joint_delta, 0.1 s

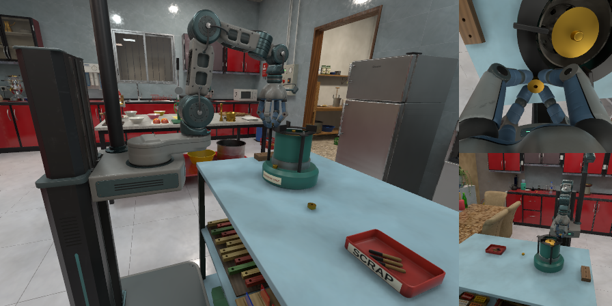R joints -8 7 0 109 0 71 141, 543 29 233, 1 0 -100, -77 -64 0, 19, tips 0 -19 156, 19 0 157, 0 20 157, -19 0 157. Torso joints 579. Base. Camera 72 -758 374, 33 90 -29, 94 -34 2

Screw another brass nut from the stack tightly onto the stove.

R477533508493502504631486t500500500i498500499m500498499r502500499 B500500500
